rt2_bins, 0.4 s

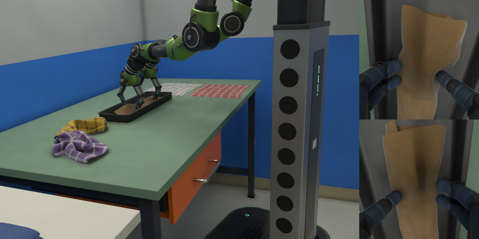R 600 6 846, 1 0 -100, -97 -25 -1, 45, tips 0 -32 145, 12 31 147, -12 30 147. L 566 165 842, 0 0 -100, 97 24 0, 46, tips 0 32 145, 12 -31 146, -12 -31 146. Base. Camera -498 1246 1204, 57 -77 -28, -81 -58 -5

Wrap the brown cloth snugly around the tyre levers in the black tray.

0 127 128 128 128 128 128 163 128 128 128 128 128 128 128 128 128 128 128 128 128 128 128 161 128 128 128 128 128 128 128 128 128 128 128 128
